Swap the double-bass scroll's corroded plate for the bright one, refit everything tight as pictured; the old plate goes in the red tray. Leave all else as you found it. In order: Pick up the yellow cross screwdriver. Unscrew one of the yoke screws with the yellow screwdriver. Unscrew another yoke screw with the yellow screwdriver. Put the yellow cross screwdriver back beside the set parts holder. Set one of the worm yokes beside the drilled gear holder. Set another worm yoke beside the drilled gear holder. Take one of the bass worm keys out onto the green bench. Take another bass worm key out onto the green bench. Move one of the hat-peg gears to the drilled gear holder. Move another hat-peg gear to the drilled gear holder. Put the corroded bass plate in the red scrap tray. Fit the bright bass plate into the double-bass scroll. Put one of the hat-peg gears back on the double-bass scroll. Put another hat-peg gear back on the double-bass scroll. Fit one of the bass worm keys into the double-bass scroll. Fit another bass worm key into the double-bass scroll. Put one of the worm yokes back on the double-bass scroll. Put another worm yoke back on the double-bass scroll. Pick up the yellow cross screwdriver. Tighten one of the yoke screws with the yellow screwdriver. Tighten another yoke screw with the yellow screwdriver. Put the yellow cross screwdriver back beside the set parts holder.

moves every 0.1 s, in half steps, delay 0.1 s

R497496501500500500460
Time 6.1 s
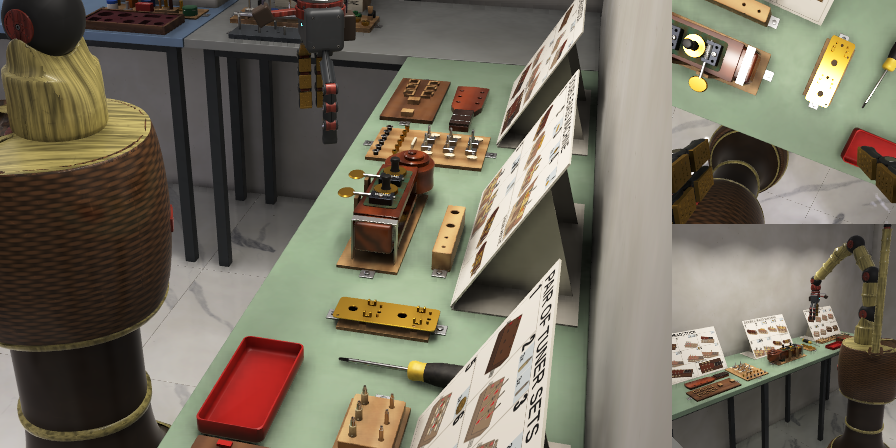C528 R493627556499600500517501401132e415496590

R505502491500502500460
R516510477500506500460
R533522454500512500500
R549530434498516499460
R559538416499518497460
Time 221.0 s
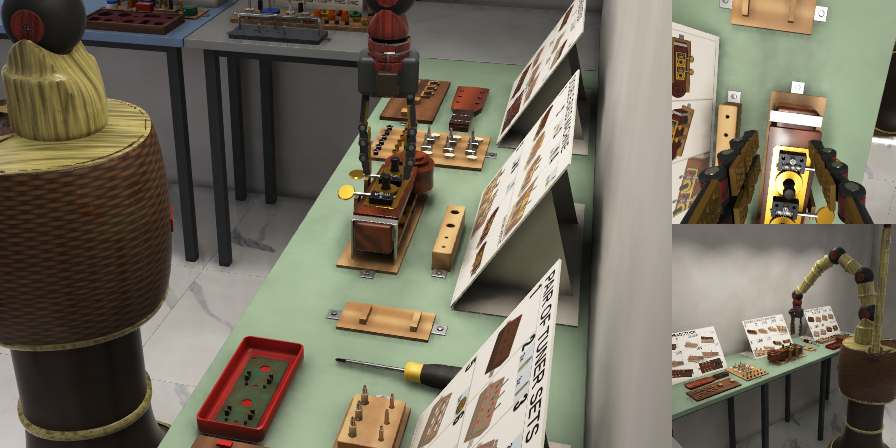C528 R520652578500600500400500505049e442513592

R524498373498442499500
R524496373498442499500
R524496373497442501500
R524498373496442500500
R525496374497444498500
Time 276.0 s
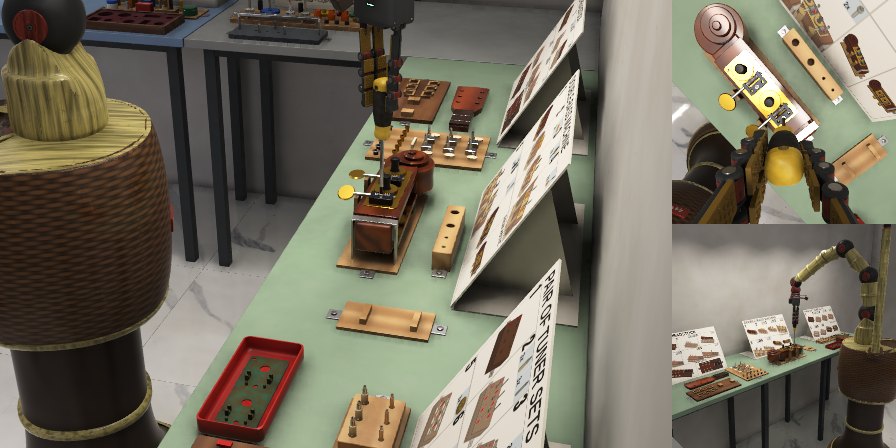C528 R518628591501600500552500414031e428502599

R498502499501618498500
R498502499501618498500
R498502499501618498500
R498502499501618498500
R497502501501618498500
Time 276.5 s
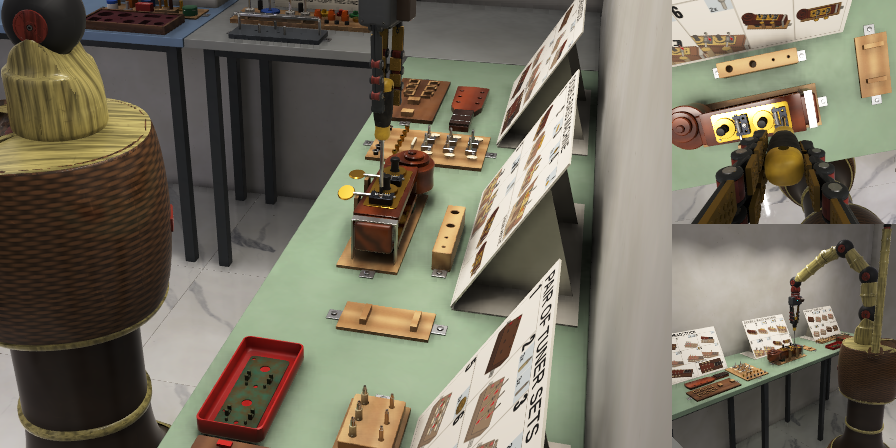C528 R518628591500600499450499414031e429503599

R496502500501620498500
R496502500501620498500
R497502501501618498500
R497502501501618498500
R497502501501618498500
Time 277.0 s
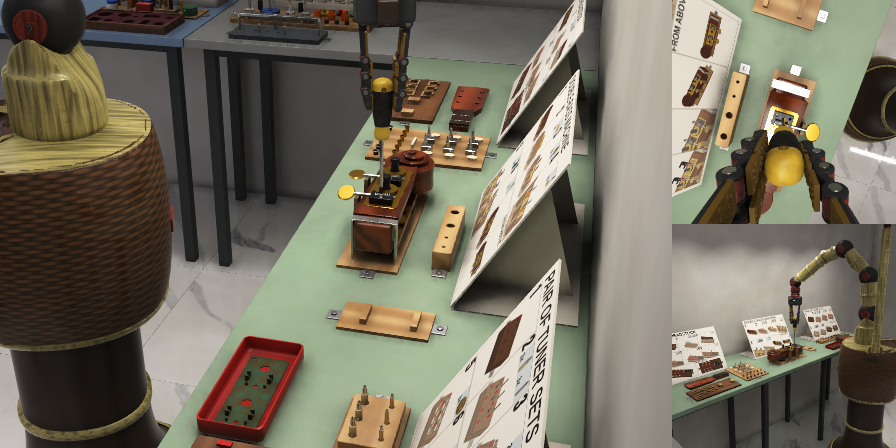C528 R517628591499600499400499503031e429503599

R498502499501618498500
R498502499501618498500
R498502499501618498500
R497502501501612498500
R497502501501572498500
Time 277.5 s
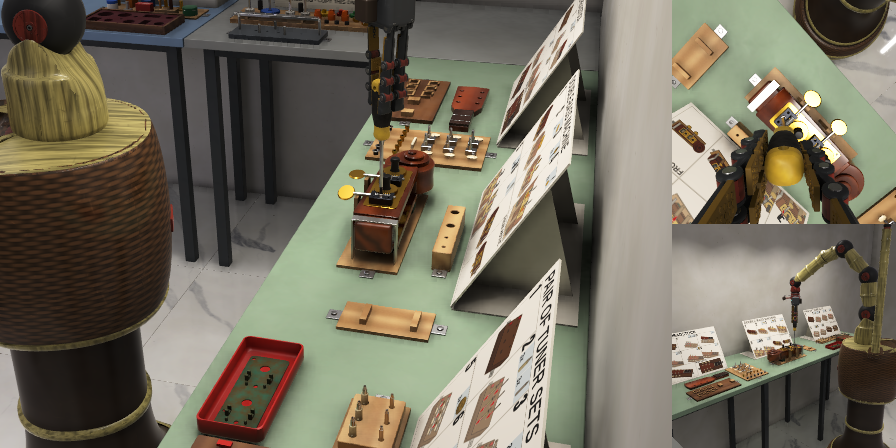C528 R517628591499600500454499589031e429503599

hold
hold
hold
R498494499
R498486499500492500500
R498486499500452500500
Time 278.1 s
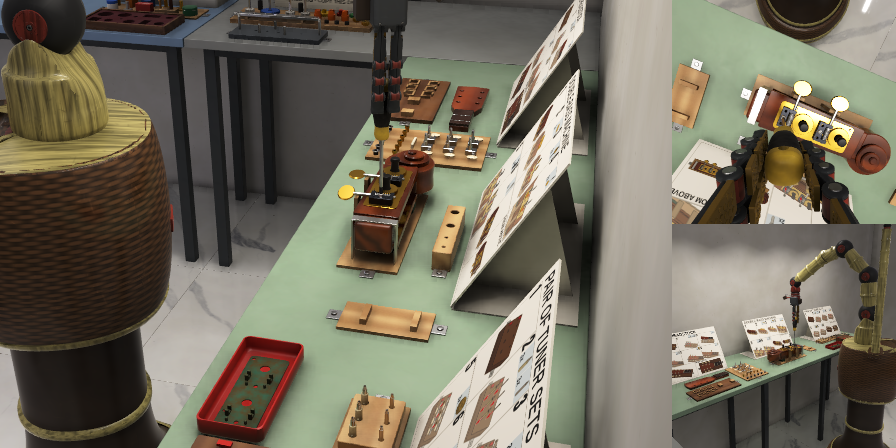C528 R517628591499600501484499599031e429503599

R496490500500408500500
R496496500500388500500
R497496501498384499500
R498496499498384499500
R498496499500384500500
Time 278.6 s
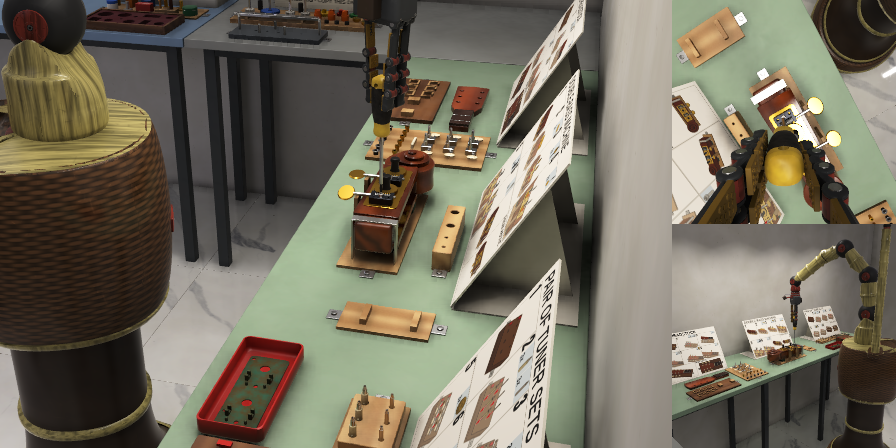C528 R517627591499600500420499560031e428502599

R498496499500384500500
R498496499500382500500
R497496501500382500500
R497496501498382499500
R498498499498384499500
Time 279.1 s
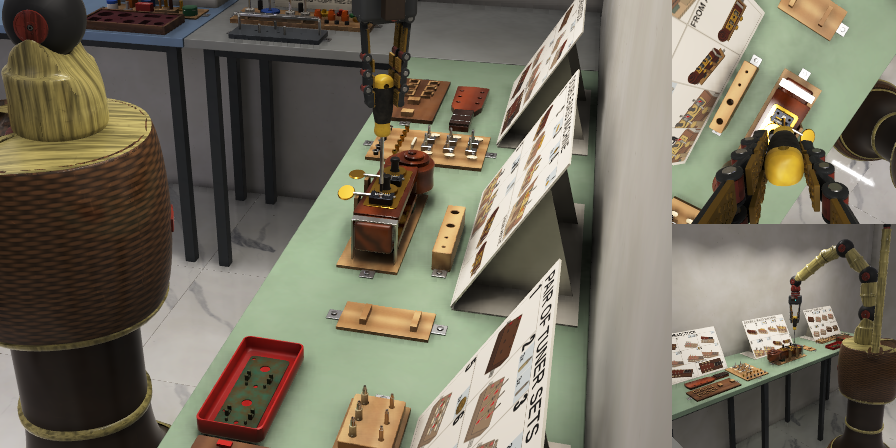C528 R517627591500600500409500459031e428502599

R498498499498384499500
R498496499499382502500
R497496501499382502500
R497496501498384499500
R497498501498384499500
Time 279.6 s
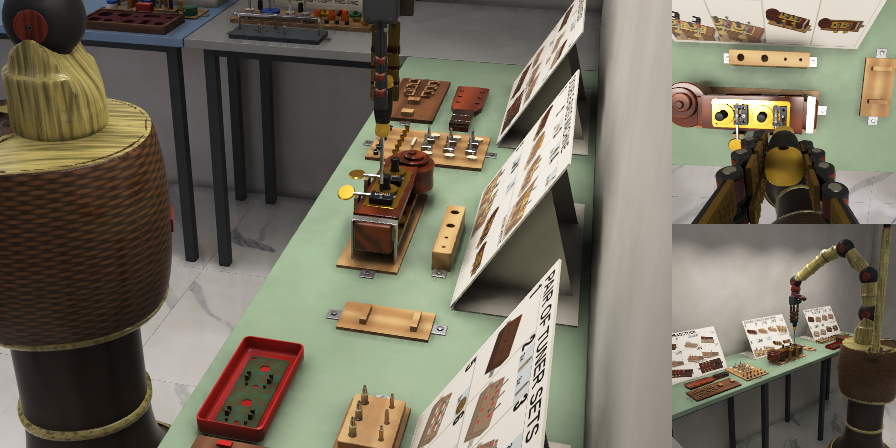C528 R518627591500600500492500400031e428502599

R498496499500382500500
R498496499500382500500
R498496499500384500500
R497496498498384499500
R498496499498382499500
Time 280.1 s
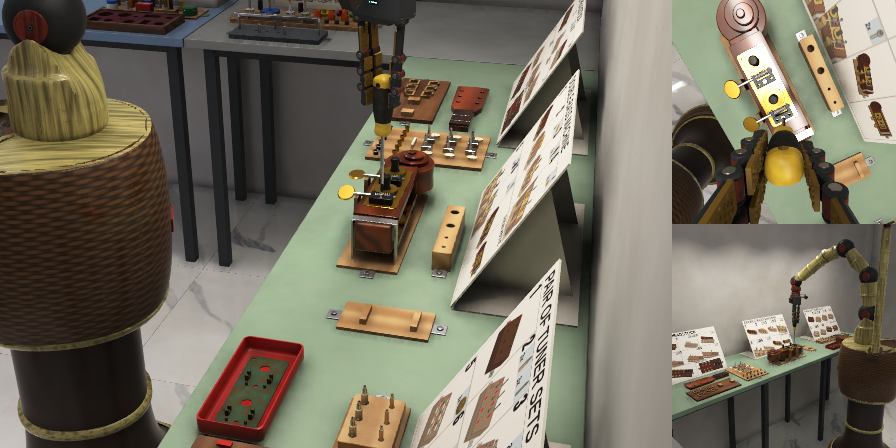C528 R518627591501600501584500445031e427502599

R497496501498390499500
R497496501500430500500
R497498501500474500500
hold
hold
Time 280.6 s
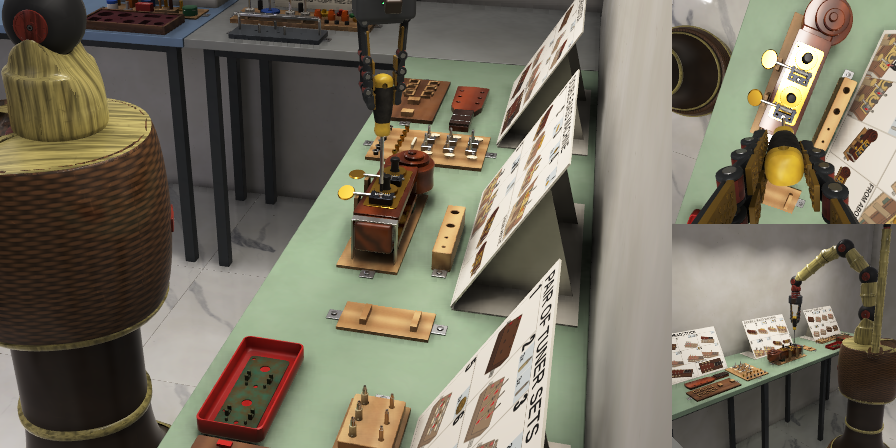C528 R518627591500600501599499516031e428502599

R497498498
R497502498
R497506498500498500500
R497508501500506500500
R498504499500548500500
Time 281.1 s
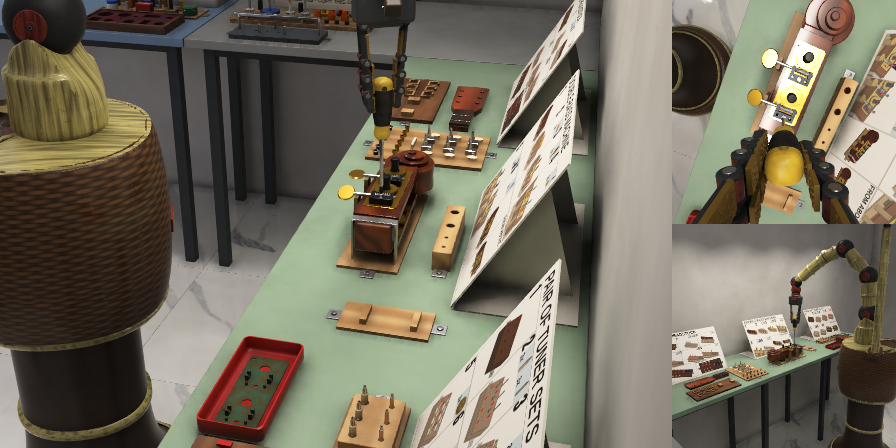C528 R517628591500600501599499516031e428502599

R498502499500592500500
R498502499500614500500
R498502499500618500500
R498502499500618500500
R498502499501618498500
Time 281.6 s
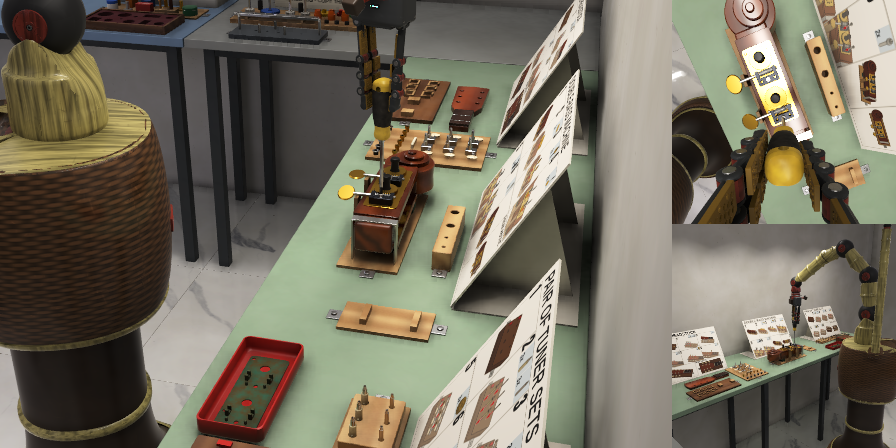C528 R517628591501600500576500435031e428502599

R498502499501618498500
R498502499501618498500
R498502499500618500500
R498502499500618500500
R498502499501620498500
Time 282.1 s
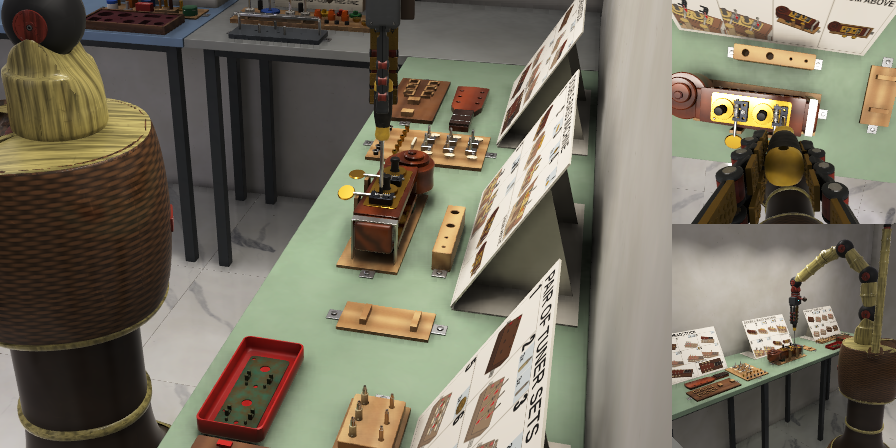C528 R518628591500600500480500402031e429503599

R496502500499620497500
R496502500499618497500
R497502501500618500500
R498502499500618500500
R498502499500618500500
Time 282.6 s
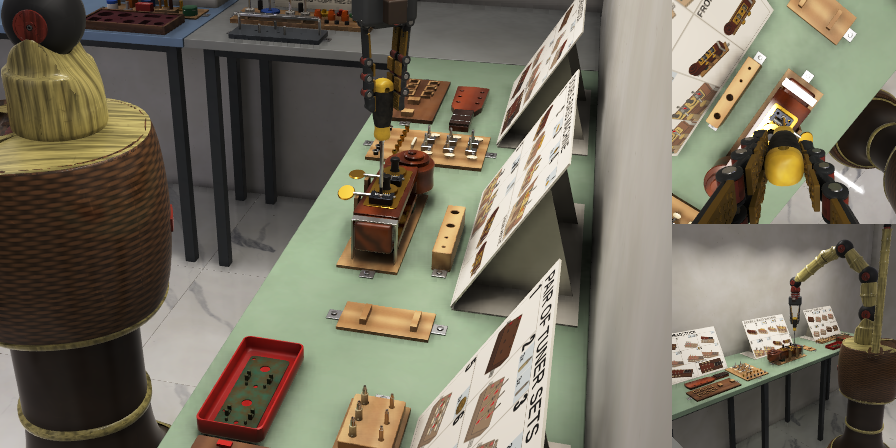C528 R518628591499600499404499471031e429503599

R496502500501618498500
R496502500501620498500
R496502500501620498500
R497502501500618500500
R497502501500618500500
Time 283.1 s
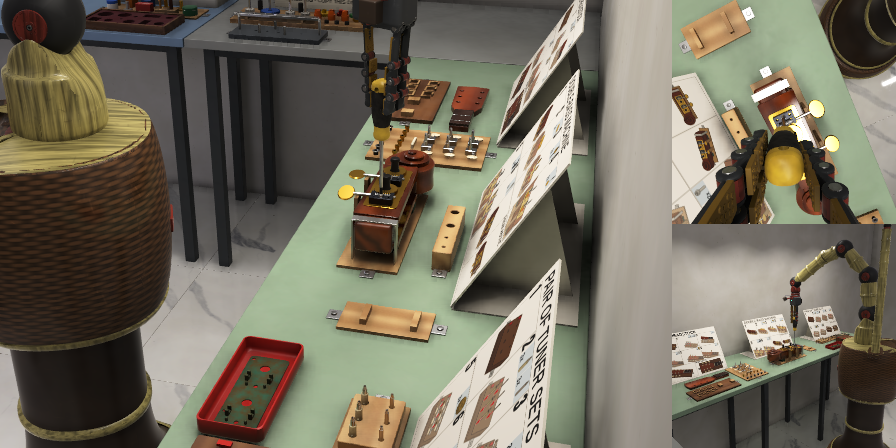C528 R517628591499600500428499570031e429503599

R497502501500610500500
R498502499500572500500
hold
hold
hold
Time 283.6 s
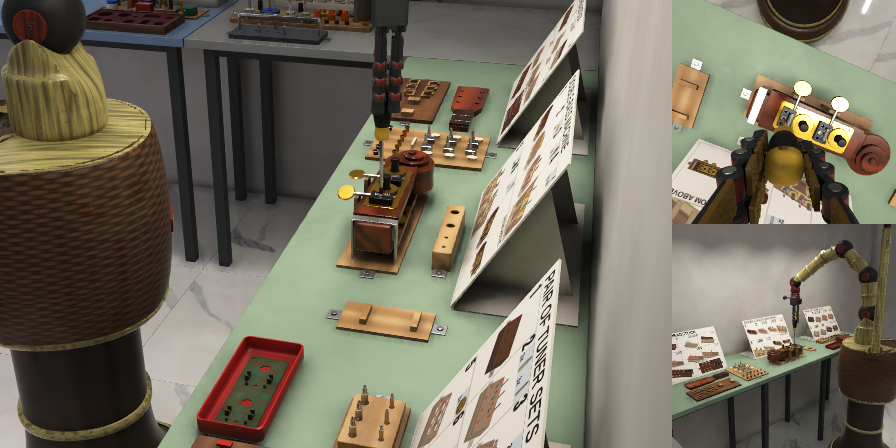C528 R518629591498600501484499599031e430503599

R496494500
R496486500499492497500
R497486498498452499500
R498490499500408500500
R497496501500388500500
R498496499500384500500
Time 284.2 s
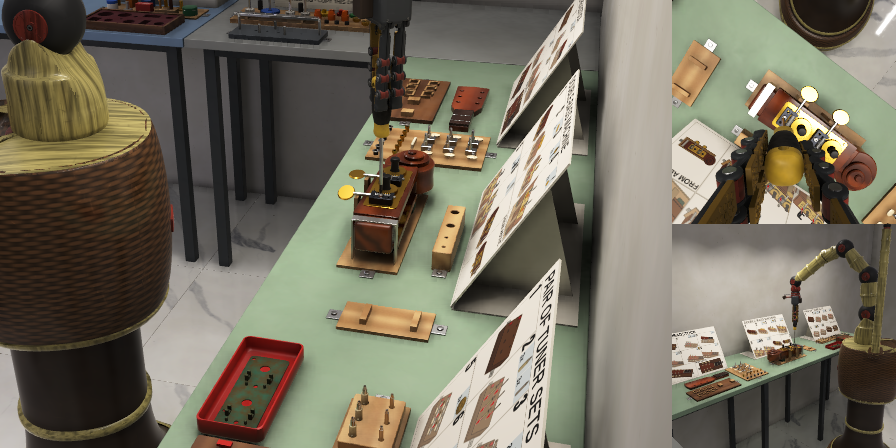C528 R517627591499600500452499588031e429502599

R498496499500384500500
R498496499500384500500
R497496501498384499500
R497496501498382499500
R497496501500382500500
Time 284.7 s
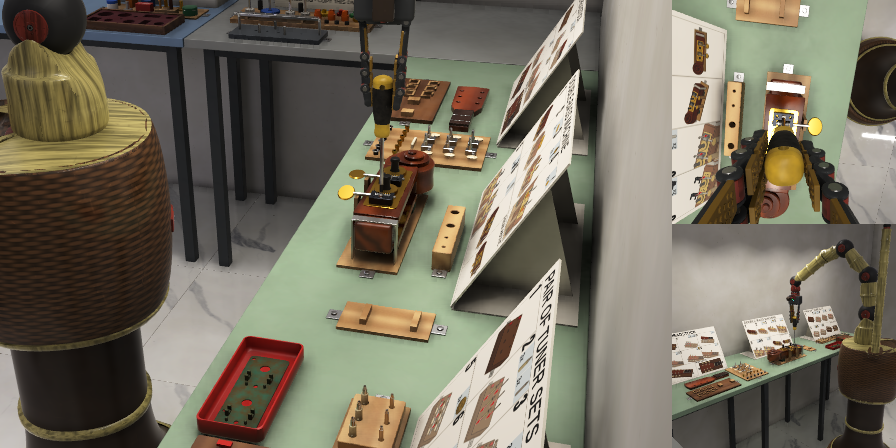C528 R517627591500600500400500501031e428502599

R498498499499382502500
R498498499497384501500
R498496499498384499500
R497496501500382500500
R496496500500382500500
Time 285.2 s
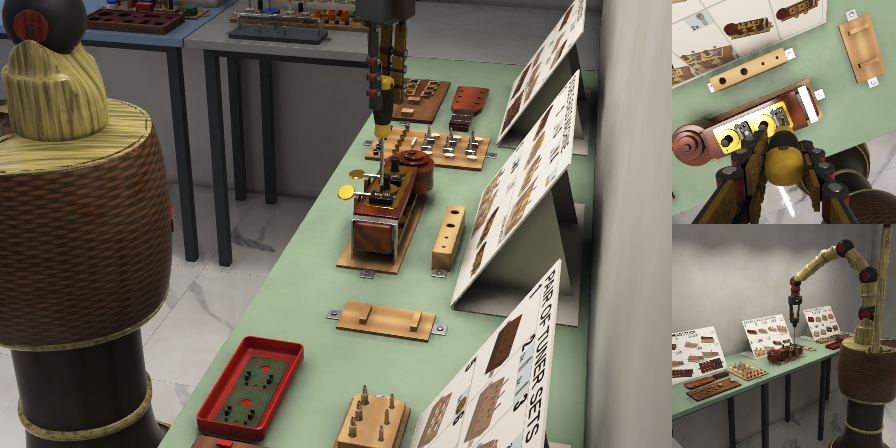C528 R518627591500600499452499413031e428502599

R498496499500384500500
R498496499498384499500
R498496499498382499500
R497496501498382499500
R497496501500384500500
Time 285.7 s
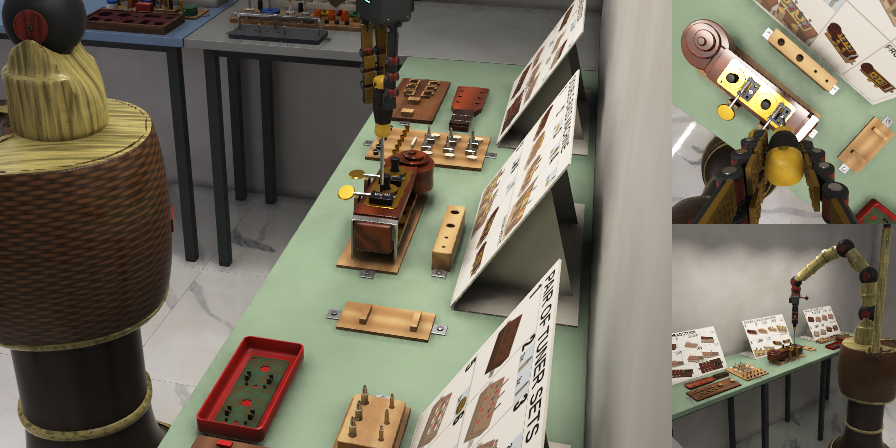C528 R517627591501600500554499416031e427502599

R498498499499384502500
R498498499498382499500
R498496499498390499500
R496494500500430500500
R497496501500474500500
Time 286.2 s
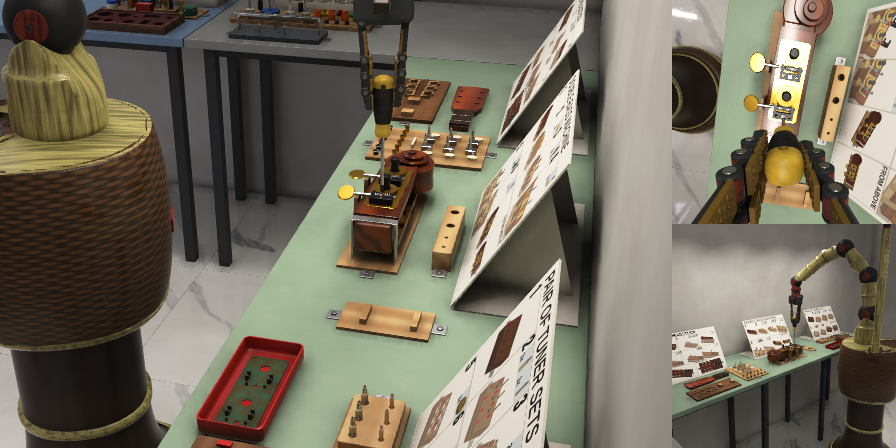C528 R518627591501600501600499505031e428502599

hold
hold
R498500499500500500500
R497504501
R497506501
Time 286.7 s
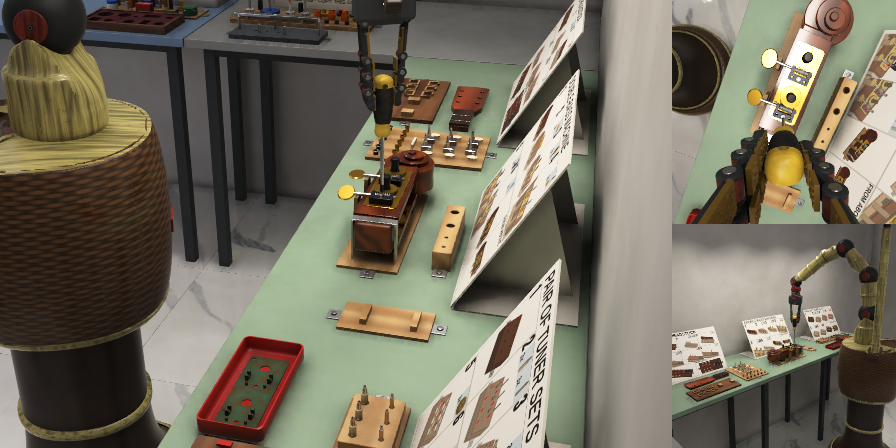C528 R518627591501600501599499516031e428502599

R497506501500506500500
R498504499500546500500
R498502499501592498500
R498502499501614498500
R498502499500618500500
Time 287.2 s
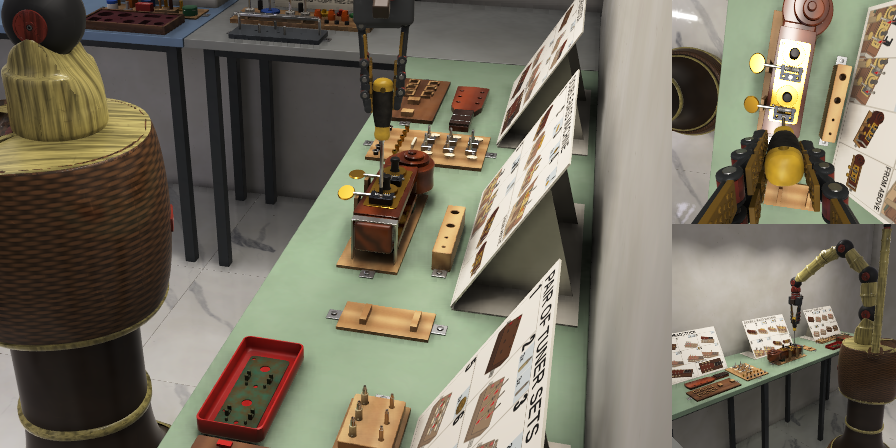C528 R517629591501600501599500484031e429502599

R500502500500618500500
R498502499501618498500
R498502499501618498500
R497502498501618498500
R498502499501618498500
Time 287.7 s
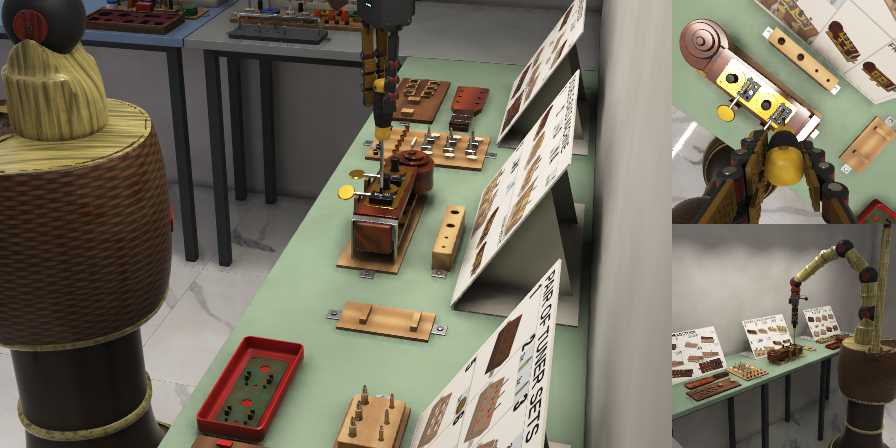C528 R518629591500600500534500406031e429503599

R498502499501620498500
R498502499501620498500
R498502499501618498500
R497502501501618498500
R497502501501618498500
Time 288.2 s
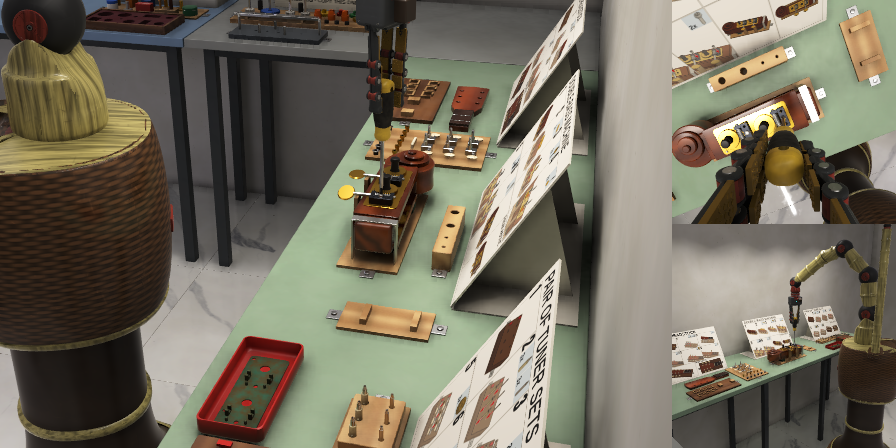C528 R518629591499600500433499425031e429503599

R497504501501618498500
R497504501501618498500
R497504501501620498500
R497504501501620498500
R497504501501618498500
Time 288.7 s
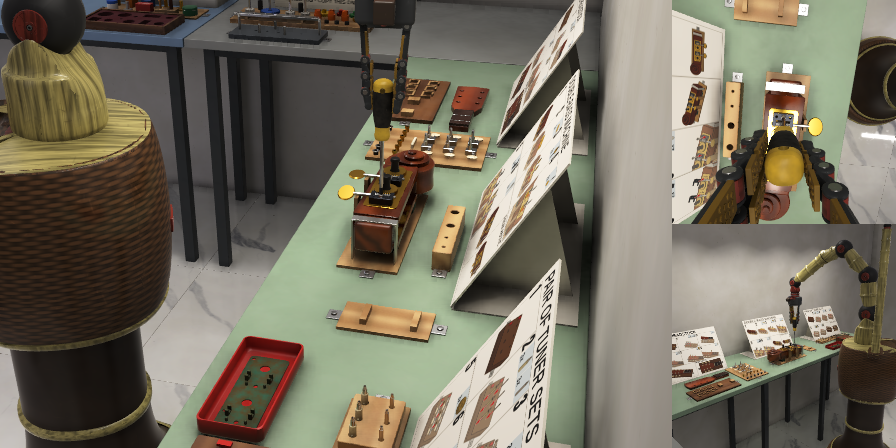C528 R518629591499600500403499523031e430503599

R497504501501618498500
R498504499501618498500
R498504499501610498500
R497504501501572498500
hold
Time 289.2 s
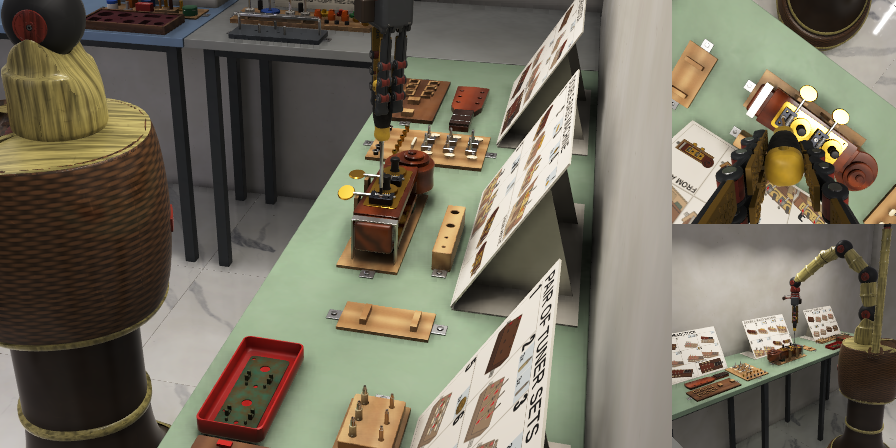C528 R518629591498600501471499596031e430503599

hold
hold
R497494498
R497488498501492498500
R497486498500452500500
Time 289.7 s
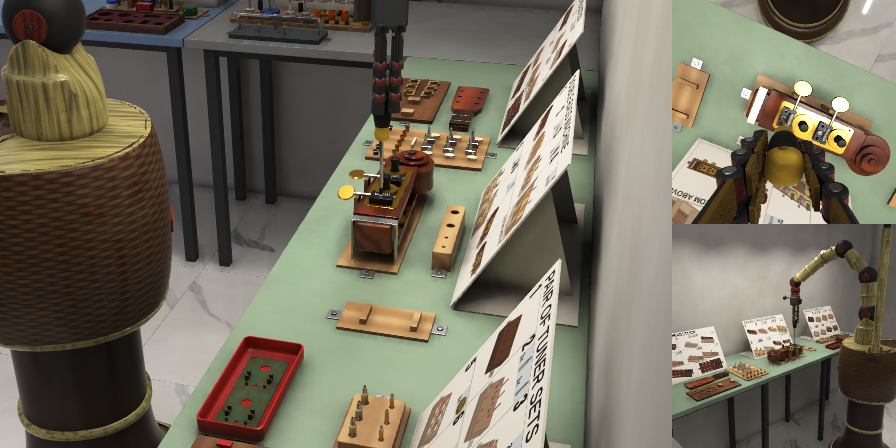C528 R518628591499600501482499598031e430503599

R496490500498408499500
R497494501498388499500
R497496501500384500500
R498496499500384500500
R498498499500384500500
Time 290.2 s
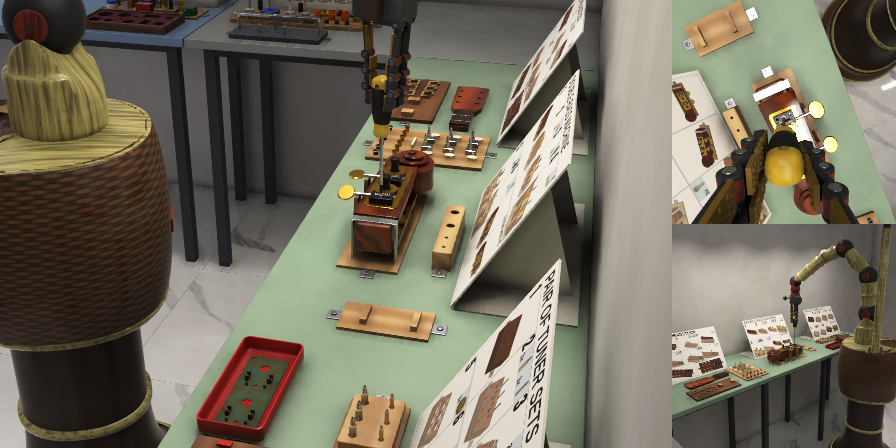C528 R517627591499600500414499550031e429502599

R497496501500384500500
R497496501500382500500
R498496499498382499500
R498496499498382499500
R497496501498384499500
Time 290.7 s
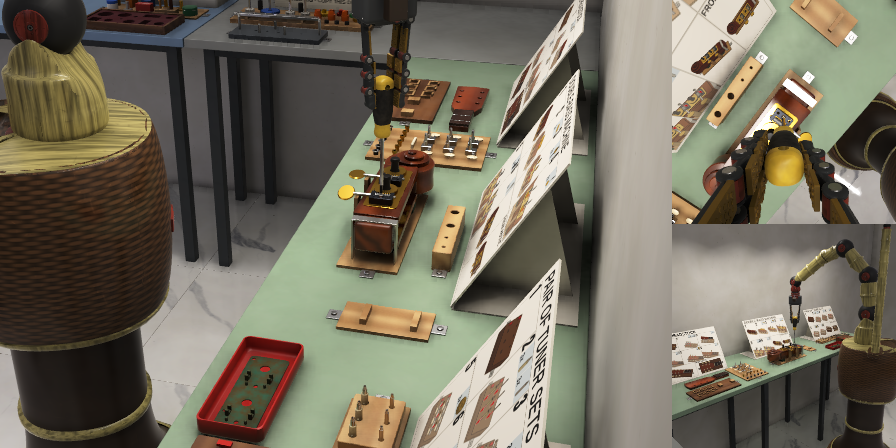C528 R518627591500600499414500449031e428502599

R497496501499384502500
R498498499499382502500
R498498499500382500500
R498496499498384499500
R497494498498384499500
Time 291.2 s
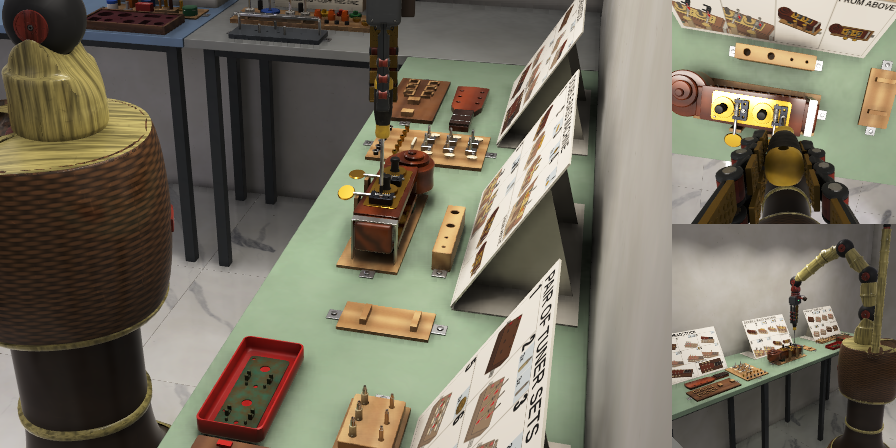C528 R518628591500600500504500400031e428502599

R497496501500382500500
R497498501500382500500
R498498499500384500500
R498496499498384499500
R498496499498382499500
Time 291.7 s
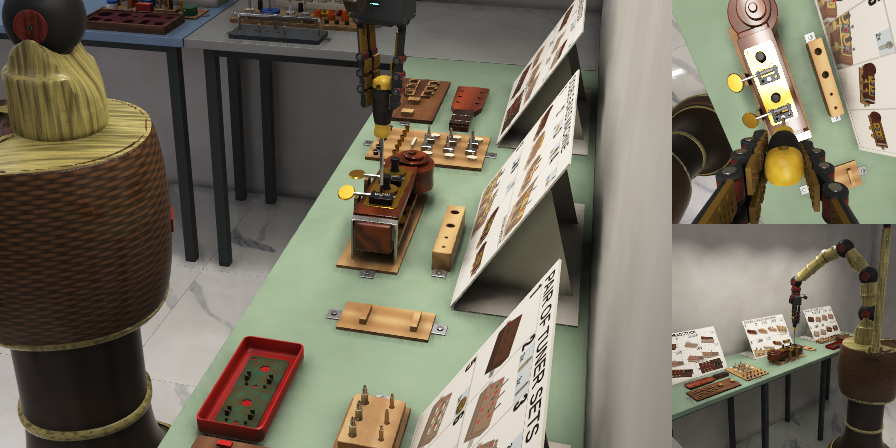C528 R517627591501600501589500455031e428502599

R497496501498390499500
R497496501500430500500
hold
R498496499500496500500
hold
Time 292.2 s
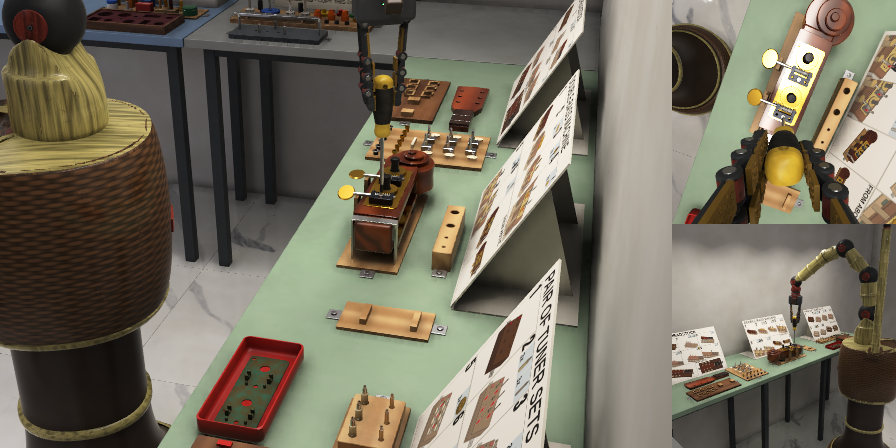C528 R518627591501600501599499517031e428502599

hold
R496500500
R496504500
R497508501
R498506499500506500500
R498504499500546500500
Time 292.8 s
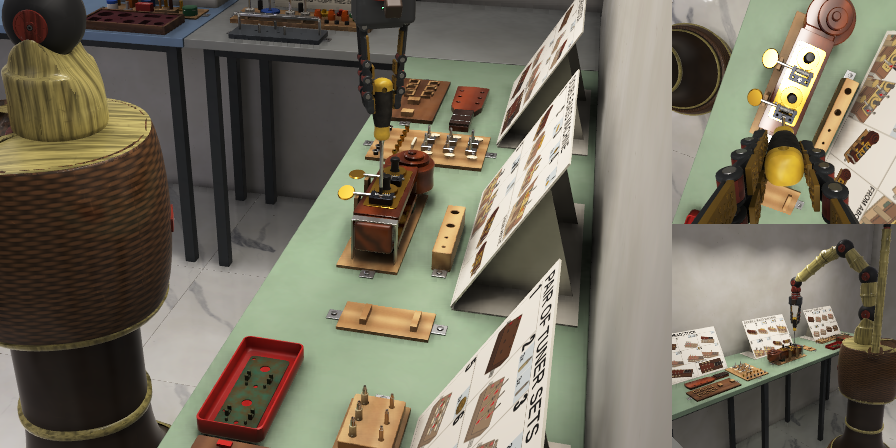C528 R517629591500600501599499517031e428502599

R498502499500592500500
R498502499500614500500
R498502499500618500500
R498502499501618498500
R498502499501618498500
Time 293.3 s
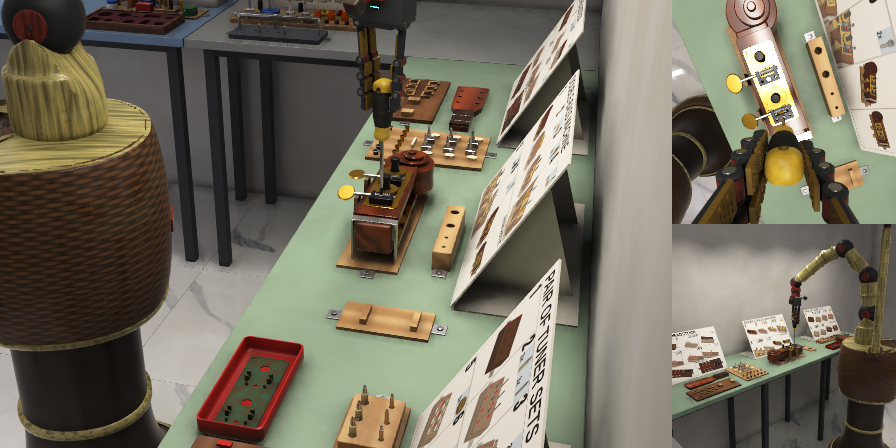C528 R518629591500600500577500437031e429502599

R498502499501618498500
R498504499500618500500
R498504499500620500500
R497504498501620498500
R496504500499618497500
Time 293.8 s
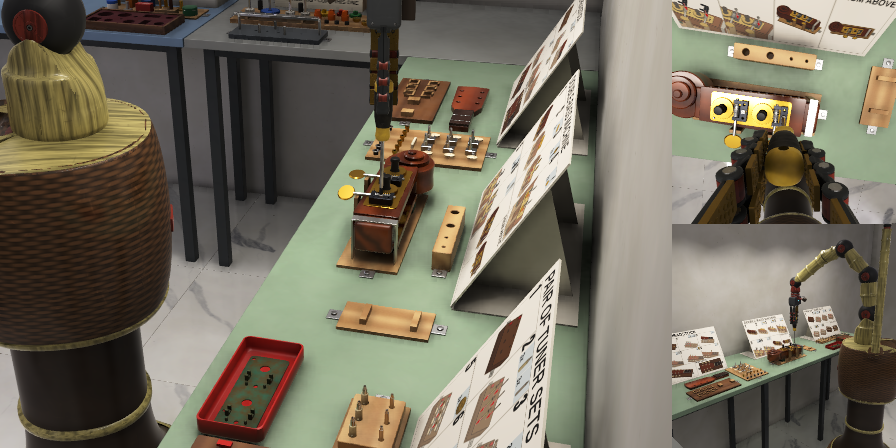C528 R518629591500600500481500402031e429503599

R496504500499618497500
R498504499500618500500
R498504499500618500500
R498504499500618500500
R496504500501620498500
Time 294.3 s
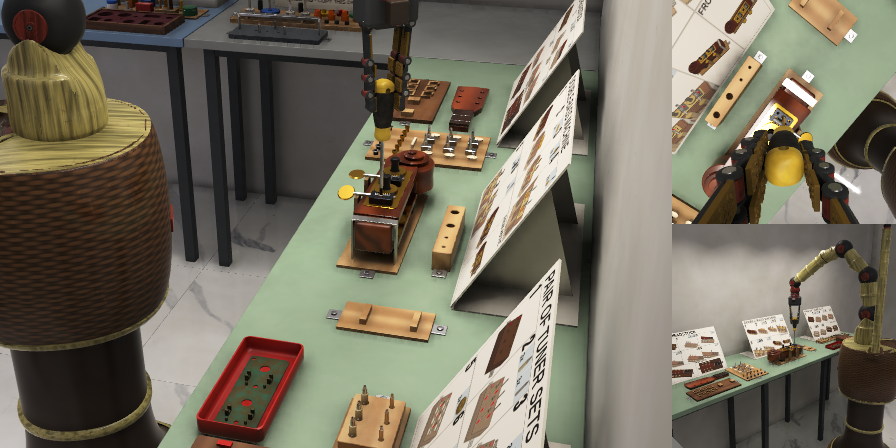C528 R518629591499600499405499469031e430503599

R496504500501620498500
R496504500501618498500
R497504501500618500500
R497504501500618500500
R497504501500618500500
